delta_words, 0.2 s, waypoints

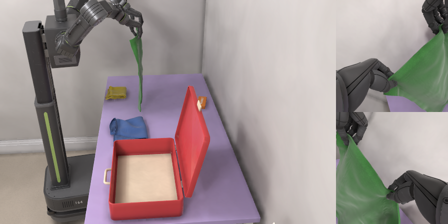R -167 618 1879, 17 98 5, 94 -18 30, 0, tips 12 35 105, 19 44 106, 2 42 107, -11 38 102, -23 40 92. L -177 618 2061, 17 99 -3, -98 17 11, 0, tips 12 -37 103, 18 -47 106, 3 -44 105, -10 -38 103, -23 -40 92. Base. Camera 1097, 0 51 86, 100 0 0

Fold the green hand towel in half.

R right 8 down 19 tipaway 0 open 1t505533481i497481491m503487493l500500500 L right 9 down 19 away 3 tipaway 0t505472483i499520490m501509495r500500500l500500500 B500500500
